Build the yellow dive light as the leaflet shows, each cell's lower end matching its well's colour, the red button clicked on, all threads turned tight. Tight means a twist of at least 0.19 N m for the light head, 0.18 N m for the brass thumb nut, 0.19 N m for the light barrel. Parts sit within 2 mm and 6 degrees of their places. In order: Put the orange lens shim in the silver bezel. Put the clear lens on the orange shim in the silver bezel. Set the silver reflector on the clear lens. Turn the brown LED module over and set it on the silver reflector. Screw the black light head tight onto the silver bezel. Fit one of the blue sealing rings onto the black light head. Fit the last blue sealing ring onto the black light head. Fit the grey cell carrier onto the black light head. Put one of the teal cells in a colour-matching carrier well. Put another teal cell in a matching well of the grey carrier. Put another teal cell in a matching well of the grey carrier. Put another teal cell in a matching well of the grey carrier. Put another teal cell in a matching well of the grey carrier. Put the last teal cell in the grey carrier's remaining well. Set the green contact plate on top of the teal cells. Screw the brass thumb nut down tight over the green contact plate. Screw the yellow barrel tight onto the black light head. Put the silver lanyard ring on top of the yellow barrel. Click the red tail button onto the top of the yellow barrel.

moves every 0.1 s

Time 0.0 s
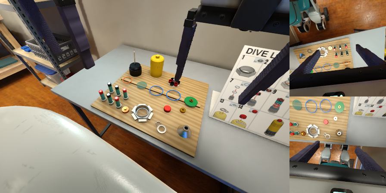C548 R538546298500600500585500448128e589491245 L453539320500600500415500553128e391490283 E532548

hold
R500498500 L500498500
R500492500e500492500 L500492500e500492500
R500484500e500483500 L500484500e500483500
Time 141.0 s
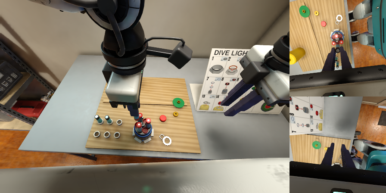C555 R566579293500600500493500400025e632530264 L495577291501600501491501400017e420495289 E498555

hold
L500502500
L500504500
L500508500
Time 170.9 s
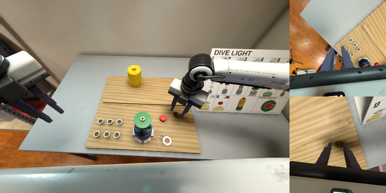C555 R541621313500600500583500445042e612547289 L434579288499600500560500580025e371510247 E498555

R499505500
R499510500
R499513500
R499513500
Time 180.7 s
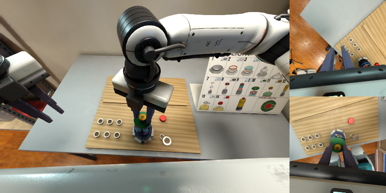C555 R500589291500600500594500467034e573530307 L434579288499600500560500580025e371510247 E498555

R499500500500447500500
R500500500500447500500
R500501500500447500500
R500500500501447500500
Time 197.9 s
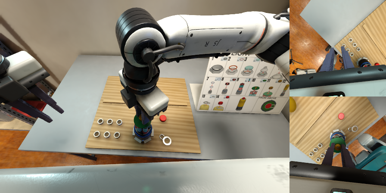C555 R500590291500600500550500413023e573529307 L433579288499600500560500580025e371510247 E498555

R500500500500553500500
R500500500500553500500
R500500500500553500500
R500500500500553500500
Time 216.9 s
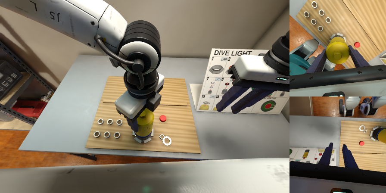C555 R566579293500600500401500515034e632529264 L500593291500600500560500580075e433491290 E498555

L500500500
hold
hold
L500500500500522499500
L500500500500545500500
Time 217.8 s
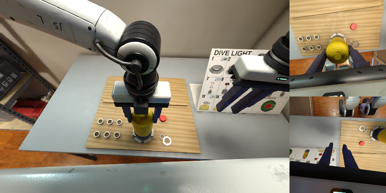C555 R566579293500600500401500515034e632529264 L500593291500600500599500489075e430499294 E498555

L500500500500552500500
L500500500500552500500
L500500500500552500500
L500500500500552500500e498510504
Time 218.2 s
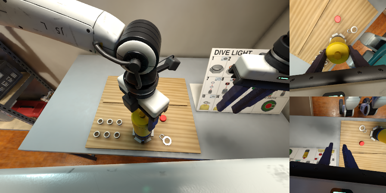C555 R566579293500600500401500515034e632528264 L500593291500600500561500420075e428505296 E498555

L500500500500552500500
L500500500500552500500
L500500500500552500500
L500500500500553500500e499509503
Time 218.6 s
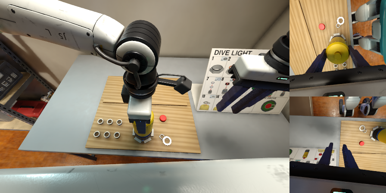C555 R566579293500600500401500515034e632529264 L500593291500600500484500401075e427510298 E498555

L500500500500553500500
L500500500500552500500
L500500500500552500500
L500500500500552500500
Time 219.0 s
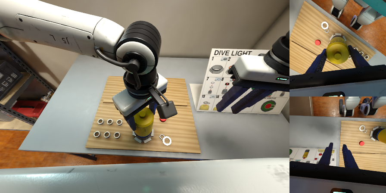C555 R566579293500600500401500515034e632529264 L500593291500600500418500443075e426515300 E498555

L500500500500552500500e500506501
L500500500500552500500
L500500500501552500500
L500500500500552500500
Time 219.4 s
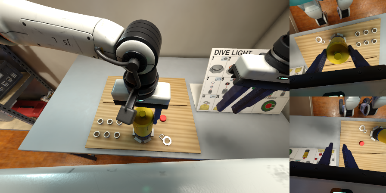C555 R566579293500600500401500515034e632528264 L500593291500600500402500520075e426518300 E498555

L500500500500552500500e500505501
L500500500501553500500
L500500500500553500500
L500500500500550500500
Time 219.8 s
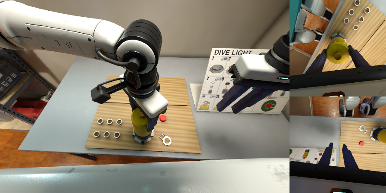C555 R566579293500600500401500515034e632528264 L500593291500600500447500585075e426521301 E498555

L500500500500539499500
L500501500500526499510
L500501500500514500500e499499500
hold
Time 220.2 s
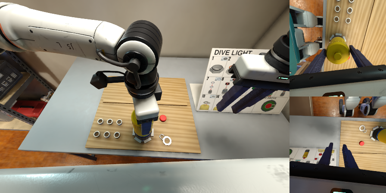C555 R566579293500600500401500515034e632528264 L500593291499600500479500598085e426523301 E498555

hold
L500500500500496499500
L500500500500478499500
L500500500500458500500
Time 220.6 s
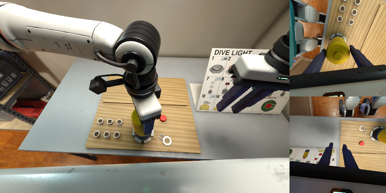C555 R566579293500600500401500515034e632528264 L500593291500600500456500590085e425522301 E498555

L500500500500450500500
L500500500500448500500e500492499
L500500500500448500500
L500500499500449500500
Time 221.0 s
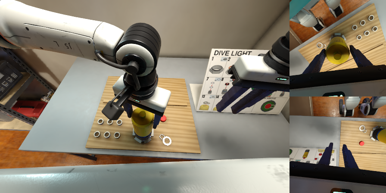C555 R566579293500600500401500515034e632529264 L500594291500600500405500532085e425520301 E498555

L500500499499449500500e501492498
L501500500500448500500
L501500501500448500500
L500500500500449500500
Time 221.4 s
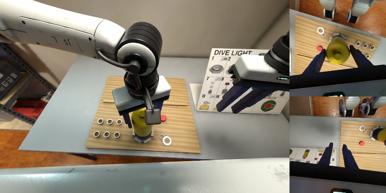C555 R566579293500600500401500515034e632529264 L500594291500600500411500454085e426516300 E498555

L500500500500449500500e500491498
L500500500500449499500
L500499500500449499500
L500500500500448500500e502489497
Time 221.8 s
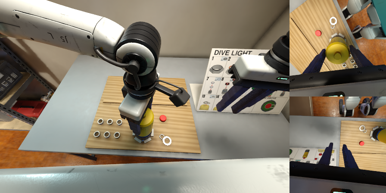C555 R566579293500600500401500515034e632529264 L500594291500600500470500405085e426512299 E498555

L500500500500448500500
L500500500500449500500
L500500500500449500500
L500500500500449500500e503487496
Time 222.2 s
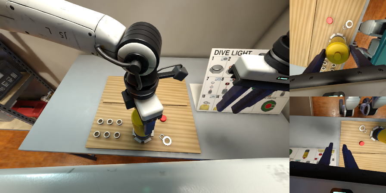C555 R566579293500600500401500515034e632529264 L500594291500600500547500412085e428508298 E498555

L500500501500449500500
L500500500500448500500
L500500500500448500500
L499500500500451500500
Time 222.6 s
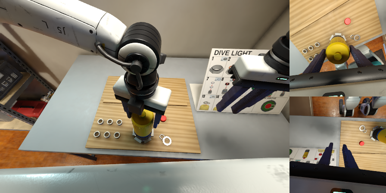C555 R566579293500600500401500515034e632529264 L500594291500600500596500472085e429503296 E498555

L500499500500461500500e503489495
L500500500500474500500
L500500500500487500500
L500500500500496500500
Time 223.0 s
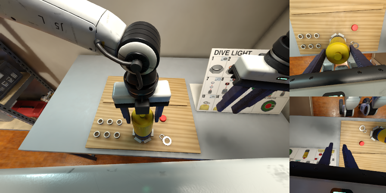C555 R566579293500600500401500515034e632529264 L500594291500600500600500506085e430499294 E498555

hold
L500500500500500500477
hold
hold
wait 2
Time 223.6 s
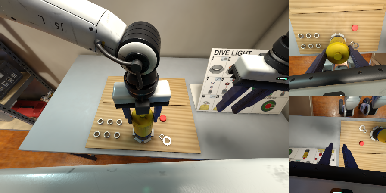C555 R566579293500600500401500515034e632529264 L500594291500600500600500506075e430499294 E498555

hold
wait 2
L500500500500523500500
L500500500500545500500
L500500500500551500500
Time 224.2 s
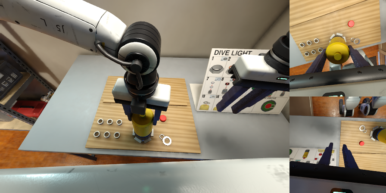C555 R566579293500600500401500515034e632529264 L500594291500600500596500472075e429502295 E498555

L500500500500551500500e496510504
L500500500500551500500
L500500500500551500500
L500500500500551500500
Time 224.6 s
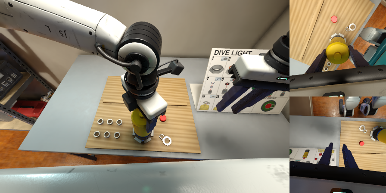C555 R566579293500600500401500515034e632529264 L500594291500600500548500412075e428507297 E498555

L500500500500551500500e497509503
L500500500500552500500
L500500500500552500500
L500500500500551500500
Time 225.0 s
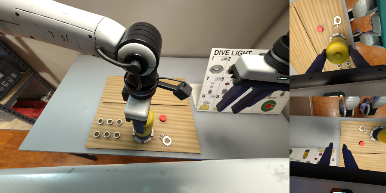C555 R566579293500600500401500515034e632528264 L500594291500600500470500404075e427512299 E498555

L500500500500551500500e498507502
L500500500500552500500
L500500500500552500500
L500500500500551500500
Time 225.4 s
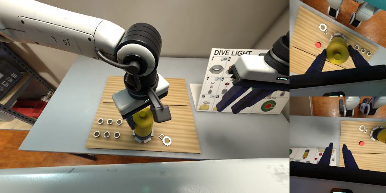C555 R566579293500600500401500515034e632529264 L500594291500600500411500454075e426516300 E498555

L500500500500551500500
L500500500500551500500e499505501
L500500500500551500500
L500500500500552500500
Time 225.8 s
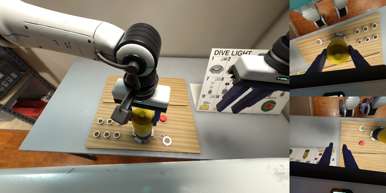C555 R566579293500600500401500515034e632529264 L500594291500600500405500531075e426519301 E498555

L500500500500552500500
L500500500500551500500
L500500500500549500500e501502500
L500500500500539500500
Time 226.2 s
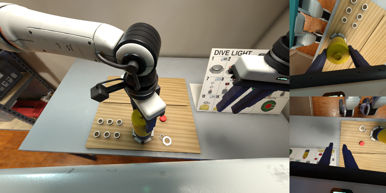C555 R566579293500600500401500515034e632529264 L500594291500600500455500589075e425522301 E498555

L500500500500527500510
L500500500500514500500
hold
hold
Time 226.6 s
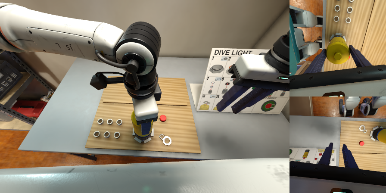C555 R566579293500600500401500515034e632528264 L500594291500600500479500598085e425522301 E498555

L500500500500496500500
L500500500500478500500
L500500500500458500500
L500500500500450500500
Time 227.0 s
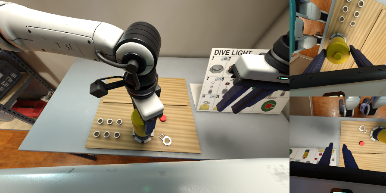C555 R566579293500600500401500515034e632528264 L500594291500600500447500585085e425522301 E498555

L500500500500449500500
L500500500500448500500
L500500500500448500500e502489498
L500500500499449500500
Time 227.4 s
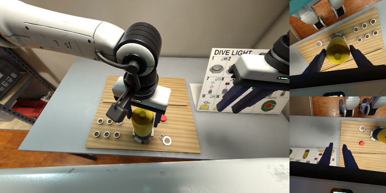C555 R566579293500600500401500515034e632528264 L500594291500600500402500522085e426518300 E498555

L500500500500449500500
L500500500500448500500
L500500499500448499500
L500500500500449499500
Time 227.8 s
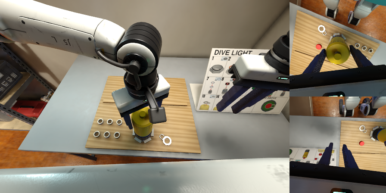C555 R566579293500600500401500515034e632528264 L500594291500600500416500446085e426516300 E498555

L500500500500449500500e502490498
L501499501500449500500
L501500500500449500500
L500500500500448500500e501490497
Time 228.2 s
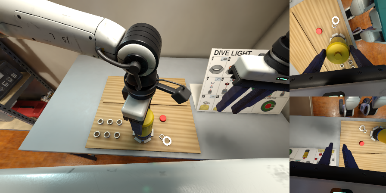C555 R566579293500600500401500515034e632529264 L500594291500600500480500402085e427512299 E498555

L500500500500448500500
L500500500500449500500
L500500500500449499500e501488496
L499500500500449500500
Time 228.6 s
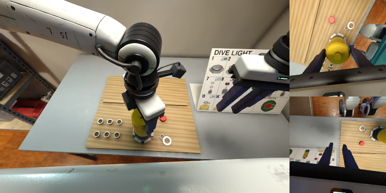C555 R566579293500600500401500515034e632529264 L500594291500600500556500417085e428507297 E498555

L500499500500449500500
L500500500500448500500
L500500500500450500500
L500500500500461500500e503488495
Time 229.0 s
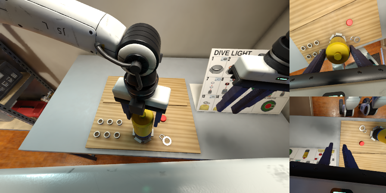C555 R566579293500600500401500515034e632529264 L500594291500600500598500481085e429502296 E498555

L500500500500474500500
L500500500500487500500
L500500500500496500500
hold
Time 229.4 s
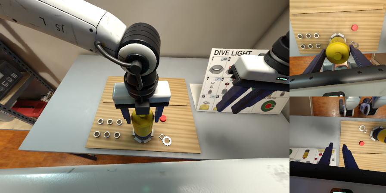C555 R566579293500600500401500515034e632529264 L500594291500600500600500506085e430500294 E498555

L500500500500501500477
hold
L500500500500500500500
hold
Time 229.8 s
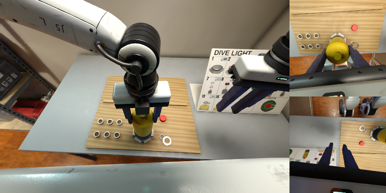C555 R566579293500600500401500515034e632529264 L500594291500600500600500505074e430500294 E498555

hold
hold
L500500500500522500500
L500500500500544500500
L500500500500551500500
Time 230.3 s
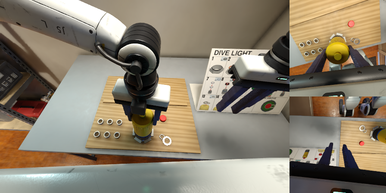C555 R566579293500600500401500515034e632529264 L500594291500600500596500473074e429503296 E498555

L500500500500551500500
L500500500500551500500
L500500500500552500500e497509503
L500500500500552500500
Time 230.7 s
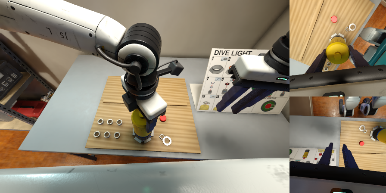C555 R566579293500600500401500515034e632529264 L500594291500600500548500412074e428508298 E498555

L500500500500551500500
L500500500500551500500
L500500500500551500500
L500500500500551500500e498507502
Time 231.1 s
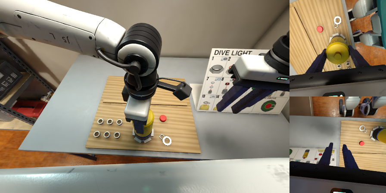C555 R566579293500600500401500515034e632529264 L500594291500600500471500404074e427513299 E498555

L500500500500552500500
L500500500500552500500
L500500500500551500500
L500500500500551500500e499505501
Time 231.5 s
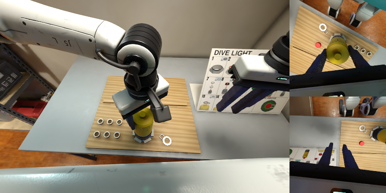C555 R566579293500600500401500515034e632529264 L500594291500600500411500454074e426517300 E498555

L500500500500551500500
L500500500500552500500
L500500500500552500500
L500500500500551500500
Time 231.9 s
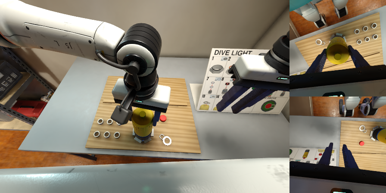C555 R566579293500600500401500515034e632528264 L500594291500600500405500532074e426520301 E498555

L500500500500551500500
L500500500500551500500e498505501
L500500500500550500500
L500500500500539500500
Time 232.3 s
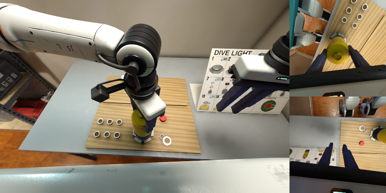C555 R566579293500600500401500515034e632529264 L500594291500600500455500589074e425523301 E498555

L500500500500526500511
L500500500500514500500
hold
hold
